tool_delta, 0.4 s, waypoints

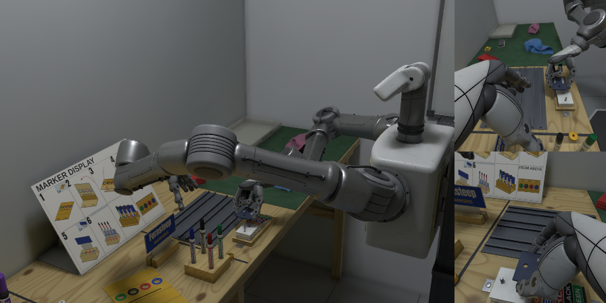R 26 845 1479, -29 85 -44, -81 2 58, 31, tips 13 16 134, 15 78 135, 7 49 68, -11 47 60. L -141 707 1355, 49 87 -9, -18 0 -98, 104, tips 9 10 133, 25 -112 135, 7 -113 135, -11 -113 131. Base. Camera 916, -1 39 92, 100 3 0

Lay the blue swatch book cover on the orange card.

R507479513502499498484t501528494i504475493m500499500r500500500 L500500500500500500500t500500500i500500500m500500500 B500500500
